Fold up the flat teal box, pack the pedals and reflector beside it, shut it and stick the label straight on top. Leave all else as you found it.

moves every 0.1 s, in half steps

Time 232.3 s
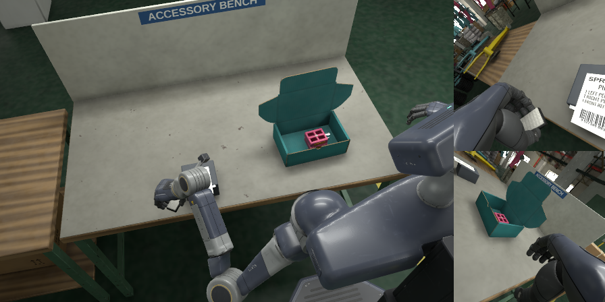C552 R650754465472594519423466553060t515509625i521584625m504584625r487585622l472587609e694754378 L440760405500600500590500457029t514477624i521433626m504432625r488433622l472437609e484749329

R483494528492508512500 L566498552500532500500
R476494535491510513500 L578500563500538500500e494502522
R477494534491510513500 L579498561500540500500t502461484e491498522
R479492532491510513500 L579496559500540500500e490496529
R479492532491512513500 L578496560500538500500e489496533
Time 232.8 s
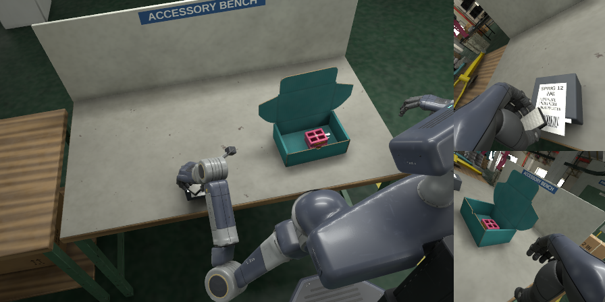C552 R645753474463592514432463563060t515509625i521584625m504584625r487585622l472587609e694752386 L460760421500600499571500429029t515477624i521433626m504433625r488433622l472437609e482749335

R477492531491512513500 L578496560501538499500e488494537
R479494532491510513500 L578498560501538499500e488494540
R479494532492510512500 L578498560500538500500e488492546
R479492532492510512500 L578496560500538500500e488488549
R479492532491510513500 L578496560501538499500e490488553
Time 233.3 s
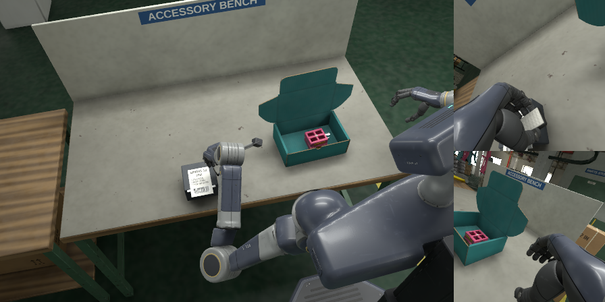C552 R638751483453588510443462572060t515509625i521584625m504584625r487585622l472587609e693751393 L481760438500600499541499409029t515477624i521433626m504433625r488433622l472437609e479747347

R477494531491512513500 L578498560501538499500e493488556
R477494531491512513500 L578498560503538500500e496486558
R479492532491510513500 L578496560501538501500e497482562
R479494532491510513500 L576498559500538500500e500482565
R477494531492510512500 L576496559501536499500e505482566
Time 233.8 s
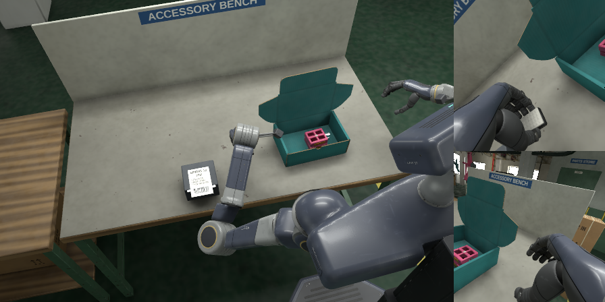C552 R632749492443582506455463581060t515509625i521584625m504584625r487585622l472587609e691749400 L502759455499600499505499400029t515477624i521433626m504433625r488433622l472437609e477742364

R477494531492510512500 L581498557501528499500e510484569
R477492531491510513500 L585498553500518500500e518484573
R477492531491512513500 L591500545500502500500e526488572
R477494531491512513500 L597500537503486500500e536490573
R479494529491510513500 L602502531503474500500e546492577
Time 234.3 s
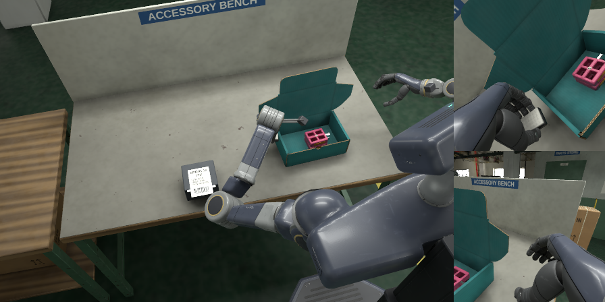C552 R625748501435575505468466588060t515509625i521584625m504584625r487585622l472587609e689748407 L526759469500600499496499400029t515477624i521433626m504433625r488433622l472437609e483738384

R479492529492510512500 L600504529503466500500e556492581
R479492532492510512500 L589514524500466500500e560494571
R476494532491510513500 L573526521500472500500t503461484r501509496e556500554
R476494529491512513500 L547544513501482499500
R476494529491512513500 L524560506501490499500
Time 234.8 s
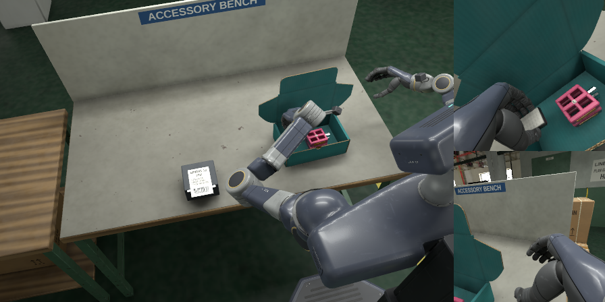C552 R619746510426567505480471594060t515509625i521584625m504584625r487585622l472587609e685746414 L548766476500600500521500402029t516477624i521433626m504433625r488433621l472437609e497738400

R476492529491510513500 L509568502r501507497
R475492531491510510500 L500570500
R476494529491510510500 L497562500e504522484
R476492529491510513500 L499552499r500506498e502514489
R477492531491512513500 L500538497
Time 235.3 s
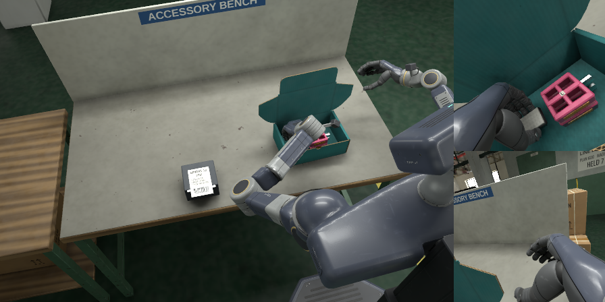C552 R612744520419559506492479597060t515509625i521584625m504584625r487585622l472587609e680744420 L550783477500600500523500403029t516477624i521433626m504433625r488433621l472437609e500745396

R479494529492510512500 L500528497t501470490i499518494m500508497r500504499
R485496516496506507500 L497514497t500489498i499506498m500503499r500502500
Lt500501500i500499500m500499500r500499500l500499500
Lt500502500i500498500m500498500r500498500l500497500
Lt500503499i501497500m500497500r501497500l500496500
